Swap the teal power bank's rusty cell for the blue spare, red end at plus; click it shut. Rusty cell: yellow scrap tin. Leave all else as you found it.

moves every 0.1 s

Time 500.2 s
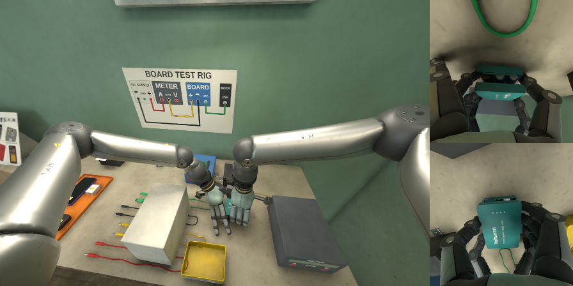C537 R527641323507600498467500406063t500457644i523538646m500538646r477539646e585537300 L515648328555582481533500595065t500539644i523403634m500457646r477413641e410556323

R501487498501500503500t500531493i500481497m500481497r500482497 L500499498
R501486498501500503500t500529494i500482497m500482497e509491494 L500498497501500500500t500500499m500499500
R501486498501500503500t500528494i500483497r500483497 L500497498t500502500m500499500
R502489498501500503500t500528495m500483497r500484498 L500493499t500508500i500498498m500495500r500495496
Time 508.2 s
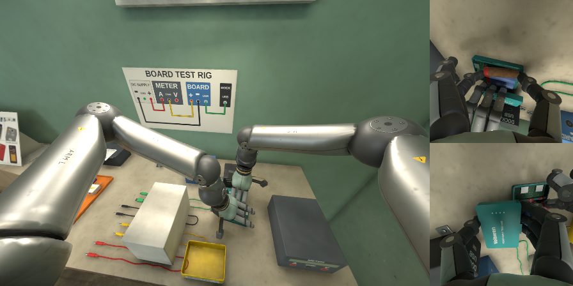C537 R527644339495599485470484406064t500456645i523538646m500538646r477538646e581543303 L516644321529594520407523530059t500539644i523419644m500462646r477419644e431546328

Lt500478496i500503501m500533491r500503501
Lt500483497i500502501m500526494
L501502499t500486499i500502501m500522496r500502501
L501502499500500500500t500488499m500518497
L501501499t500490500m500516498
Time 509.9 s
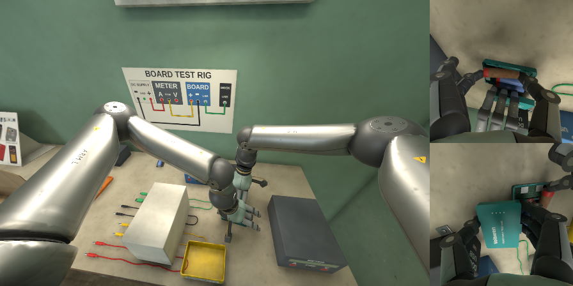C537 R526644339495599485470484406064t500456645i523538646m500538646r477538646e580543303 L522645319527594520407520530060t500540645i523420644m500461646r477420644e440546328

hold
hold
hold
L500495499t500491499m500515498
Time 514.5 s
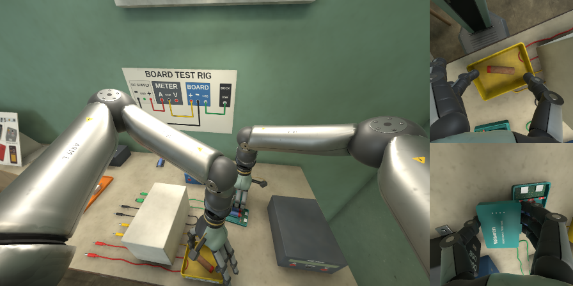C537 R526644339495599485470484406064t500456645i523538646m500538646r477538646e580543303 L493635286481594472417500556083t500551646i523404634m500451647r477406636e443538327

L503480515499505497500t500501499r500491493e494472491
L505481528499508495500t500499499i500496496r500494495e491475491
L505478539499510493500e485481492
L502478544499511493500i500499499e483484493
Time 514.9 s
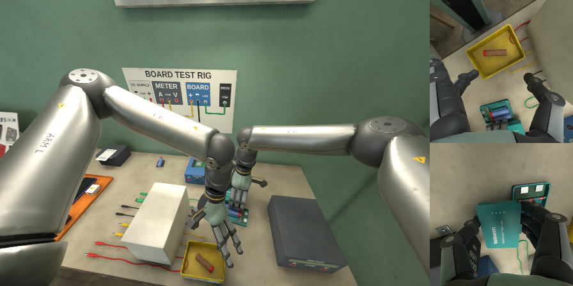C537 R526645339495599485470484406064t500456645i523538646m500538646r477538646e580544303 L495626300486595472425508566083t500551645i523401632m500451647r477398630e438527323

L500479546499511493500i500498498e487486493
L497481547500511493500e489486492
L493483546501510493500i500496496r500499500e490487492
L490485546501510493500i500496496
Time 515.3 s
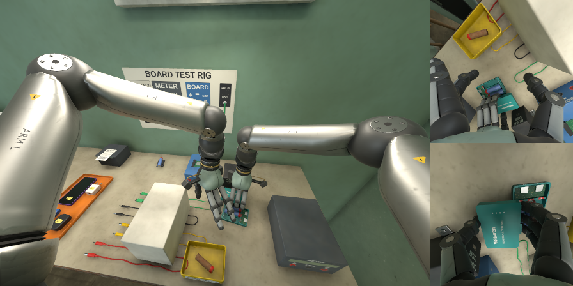C537 R526644339495599485470484406064t500456645i523538646m500538646r477538646e580543303 L493618321492596474438516577082t500551645i523401632m500451647r477397629e432521319

L487487546501510494500
L484488545501509494500
L481490544502509494500
L478493543503509495500
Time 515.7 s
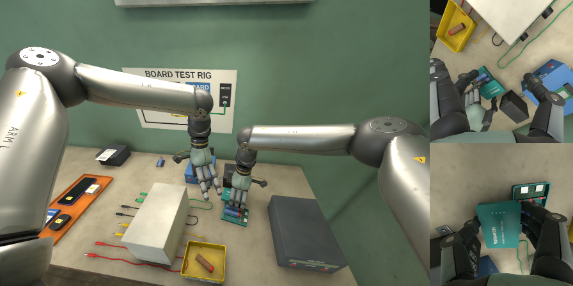C537 R526644339495599485470484406064t500456645i523538646m500538646r477538646e580543303 L485613341498597476452520585082t500551645i523401632m500451647r477397629e428519317

L476495542503509495500e498495497
L473496541503508495500e497498498
L470498540504508496500e494504501
L468502538504507496500
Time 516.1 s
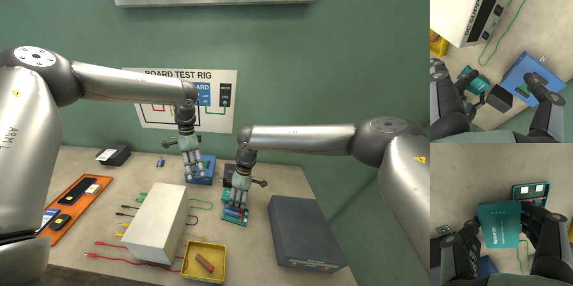C537 R526645339495599485470484406064t500456645i523538646m500538646r477538646e580544303 L473612359502598481464519591082t500551645i523401632m500451647r477397629e426518316

L467504537504507496500
L465506535504507497500
L464507534505506497500
L464509531505506497500e492516506
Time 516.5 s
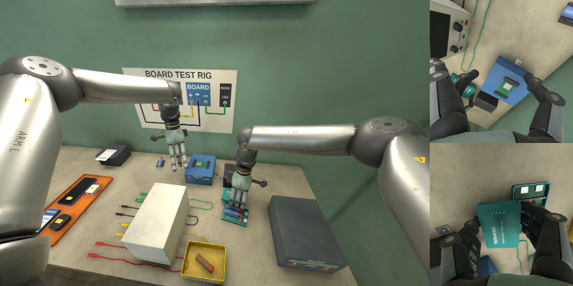C537 R526645339495599485470484406064t500456645i523538646m500538646r477538646e581543303 L457615374506599486474515595082t500551645i523401632m500451647r477397629e423521317

L462511530505506497500e491520507
L461513529505505498500e492522507
L461515527505505498500e493522507
L462517525505504498500e494523507
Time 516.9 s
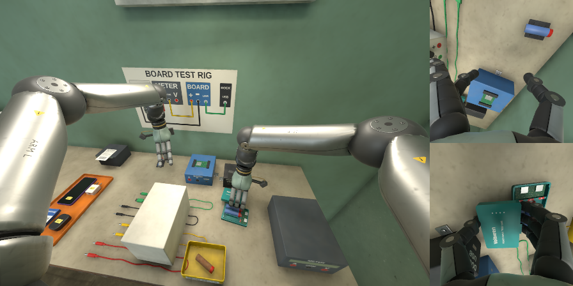C537 R526644339495599485470484406064t500456645i523538646m500538646r477538646e581543303 L440621387509599492482510598082t500551645i523401632m500451647r477397629e418530320

L461519524506504498500e494525507
L462521522506504499500e495528507
L463523520506504499500e497529507
L473520514505504499500e498525505
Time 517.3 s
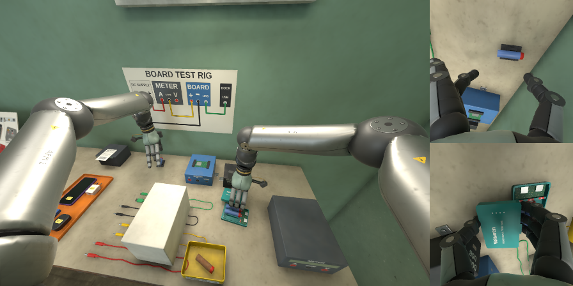C537 R527644339495599485470484406064t500456645i523538646m500538646r477538646e581543302 L424630396511599499489503599082t500551645i523401632m500451647r477397629e416541322

L482516508504503499500
L492508503
hold
L502499500
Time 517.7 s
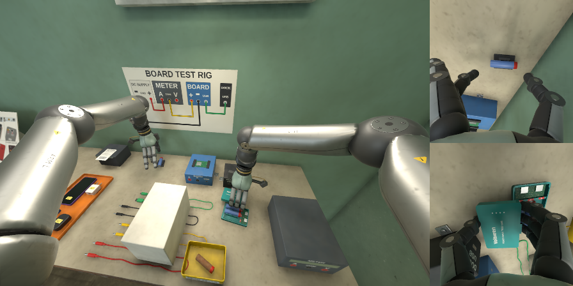C537 R527644339495599485470484406064t500456645i523538646m500538646r477538646e581543302 L420633398512599501491500600082t500551645i523401632m500451647r477397629e414545323

hold
hold
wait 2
L502500498
L503500498
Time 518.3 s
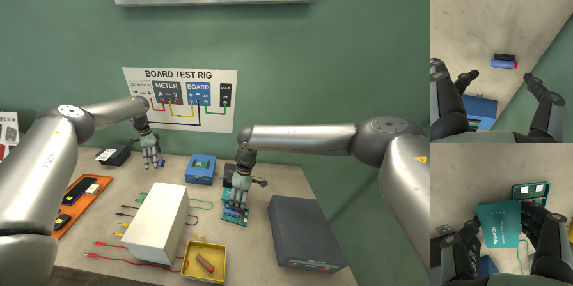C537 R527644339495599485470484406064t500456645i523538646m500538646r477538646e581543302 L421634398512599501490500600082t500551645i523401632m500451647r477397629e414545323

hold
hold
hold
L501512501500501500500t500498500i500496497m500502500
L501524503t500499500m500501500e512524508
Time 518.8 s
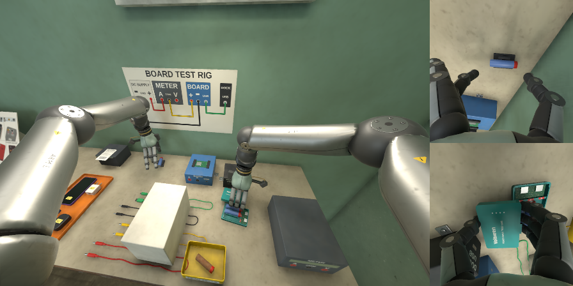C537 R527644339495599485470484406064t500456645i523538646m500538646r477538646e581543303 L421635399512599501491500600082t500551645i523401632m500451647r477397629e415547323

L502526502t500496500i500498498m500507500r500502502
L502520500t500499500i500498498m500501500r500501500
L502511499i500499499m500501500
Lt500496500i500501500m500506500
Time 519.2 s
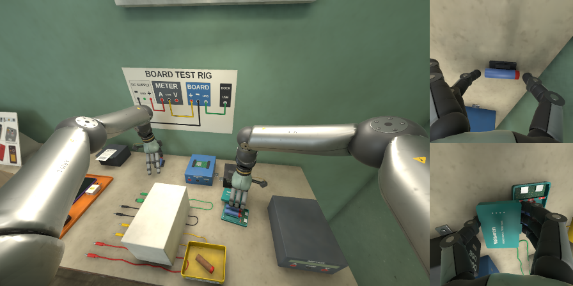C537 R527645339495599485470484406064t500456645i523538646m500538646r477538646e581543302 L421645399512599501492500600077t500549645i523398629m500454647r477400632e417554325

L501499499t500500501i500499500m500501500r500497497
Lt500499500m500502500
Lm500502500
Lt500496500m500505500
Lt500493500m500505500
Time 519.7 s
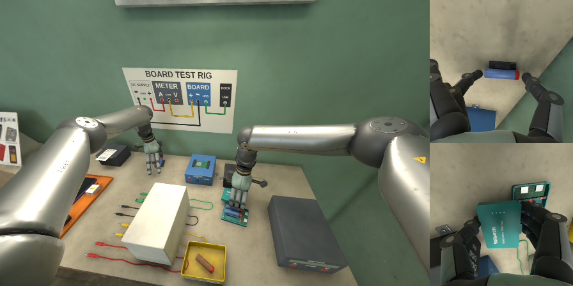C537 R527645339495599485470484406064t500456645i523538646m500538646r477538646e581543302 L421645399512599501491500600071t500547645i523397629m500459647r477401632e417554325

Lt500490500m500505500
Lt500490500m500505500
Lt500500499m500501500
Lt500498500i500502502m500509499r500497497
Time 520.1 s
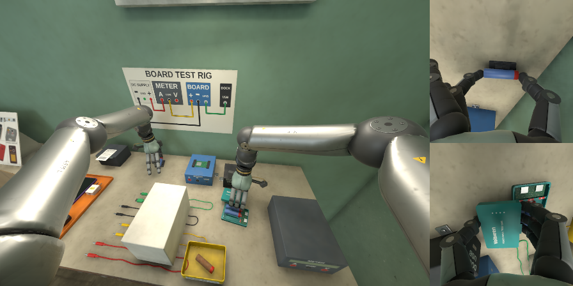C537 R527645339495599485470484406064t500456645i523538646m500538646r477538646e581543302 L421645399512599501491500600062t500541645i523397629m500461647r477401632e417554325

Lt500493499i500505504m500516497r500501500
L501498499t500488498i500506505m500520496r500504503
L501493499i500506505m500518497r500505504
L501487499t500486498i500506505m500519497r500504503
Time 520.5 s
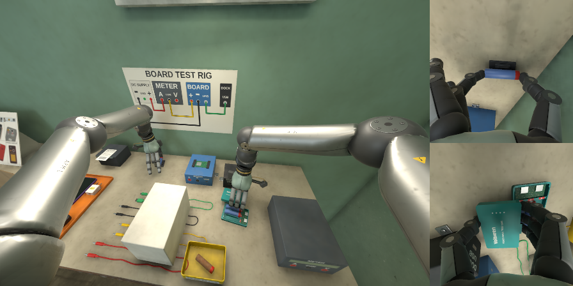C537 R527645339495599485470484406064t500456645i523538646m500538646r477538646e581543302 L421644399512599501491500600060t500541645i523403633m500464646r477408638e417553325

L501481498i500507505
L502476498500501500500i500507505m500519496r500502501
L508475496501505500500i500507504
L515478491501509501500i500507504
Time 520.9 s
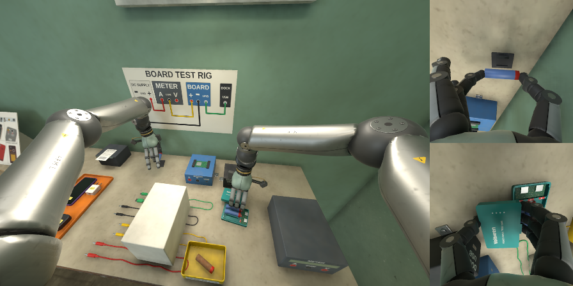C537 R527645339495599485470484406064t500456645i523538646m500538646r477538646e581543302 L422636399512599501493500600060t500541645i523410639m500464647r477412641e416547323

L524475485501513502500i500507504
L533471479501517503500i500507504
L537471475501518503500i500507503
L539472472501519502500
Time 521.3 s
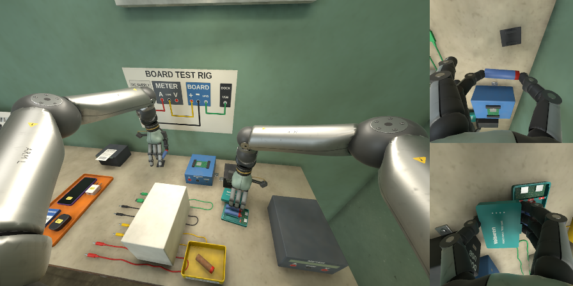C537 R527645339495599485470484406064t500456645i523538646m500538646r477538646e581544302 L433625392509600501514498599060t500541645i523418643m500464646r477415643e411537319

L538474471501519502500
L536477469500518502500
L538478468500518502500e503481493
L538480467501518502500e506476492
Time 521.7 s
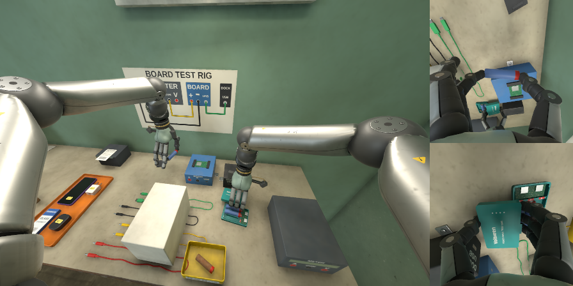C537 R527644339495599485470484406064t500456645i523538646m500538646r477538646e581543303 L451613378506600500544497590060t500541645i523422645m500464646r477415643e409528315

L536482466501518502500e508476492
L535484464501519502500e507480493
L535486463501519501500e507485495
L535488463501519501500
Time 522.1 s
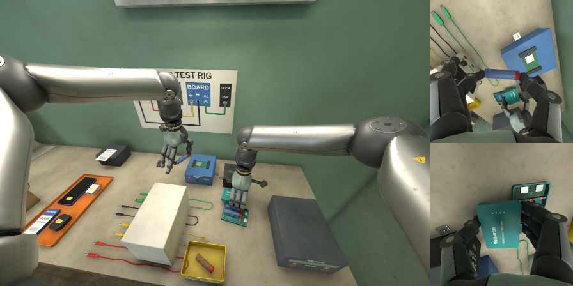C537 R526645339495599485470484406064t500456645i523538646m500538646r477538646e581544303 L466606363503600502568497573060t500541645i523422645m500464646r477415643e411519312

L536490462502519501500
L536492461502519501500
L535495460502519501500
L535497459503520501500
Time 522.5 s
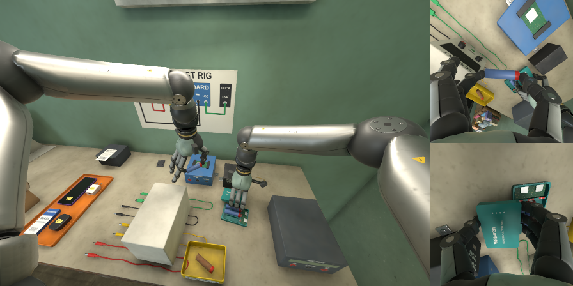C537 R526645339495599485470484406064t500456645i523538646m500538646r477538646e581544303 L482603346502600505586496551060t500541645i523422645m500464646r477415643e416514311

L533501461503520501500e518490500
L534505460503521501500
L533510461504520500500
L533515462506520499500
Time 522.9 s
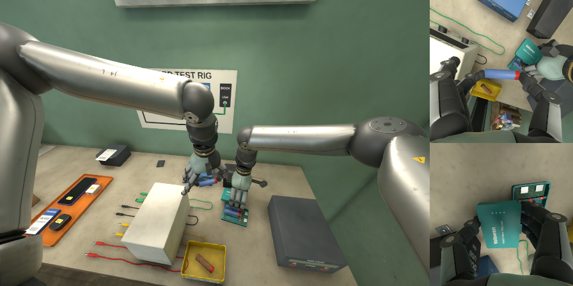C537 R526645339495599485470484406064t500456645i523538646m500538646r477538646e580544303 L496605329502599510597496522060t500541645i523422645m500464646r477415643e424511312

L532521465507521499500
L531527470508520499500
L528536478508519498500
L525541486509517497500
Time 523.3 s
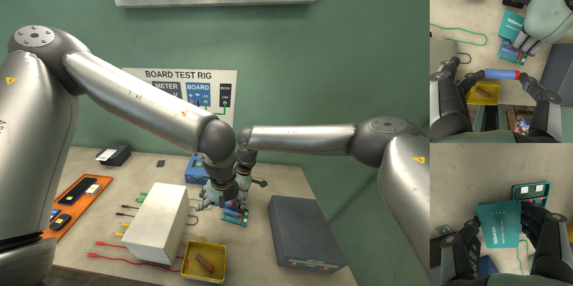C537 R526645339495599485470484406064t500456645i523538646m500538646r477538646e580544303 L509617316508598520599494491060t500541645i523422645m500464646r477415643e439513316

L520545497510514496500
L515546506510512496500
L509538510508509496500
L504527510506506498500
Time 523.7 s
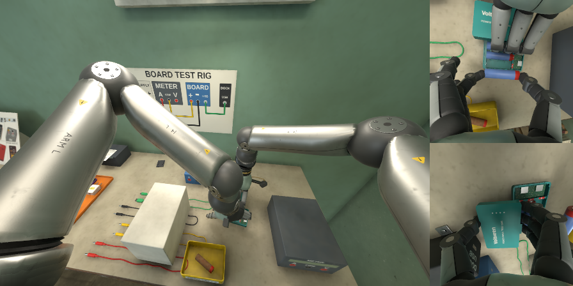C537 R526645339495599485470484406064t500456645i523538646m500538646r477538646e580544303 L516636317518593531595491472060t500541645i523422645m500464646r477415643e450526322

L500514506503503499500
L499504502
hold
hold
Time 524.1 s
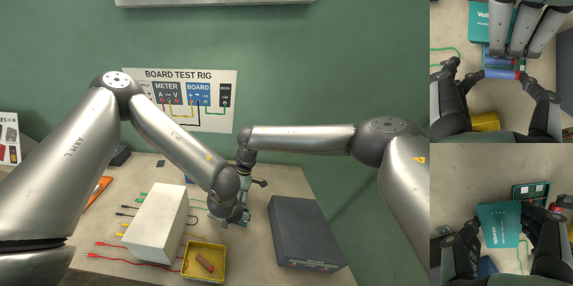C537 R526645339495599485470484406064t500456645i523538646m500538646r477538646e580544303 L516639319519592533595491469060t500541645i523422645m500464646r477415643e451529323

hold
hold
L500500501
hold
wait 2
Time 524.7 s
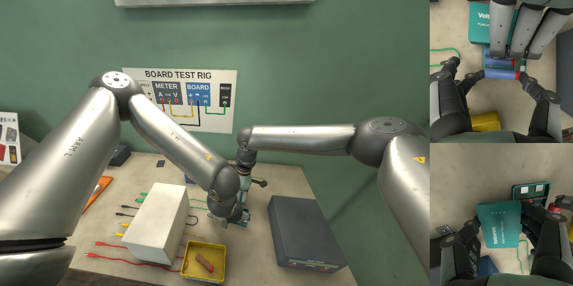C537 R526645339495599485470484406064t500456645i523538646m500538646r477538646e580544303 L516639319519592533595491469060t500541645i523422645m500464646r477415643e451529323

L500504500499498498500
L500508500499497496500
L500509501500498498500
L500508500501499502500
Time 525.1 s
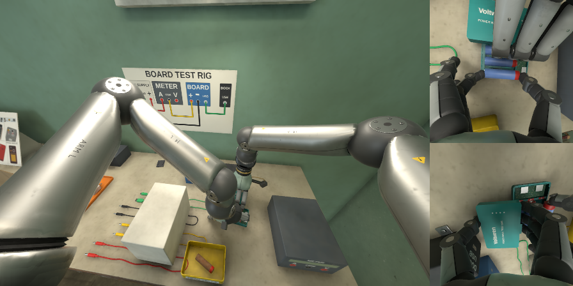C537 R526645339495599485470484406064t500456645i523538646m500538646r477538646e580544303 L517643319521592533595489472060t500541645i523422645m500464646r477415643e450531324

L501507499
L500505499
L497503500
L495501501
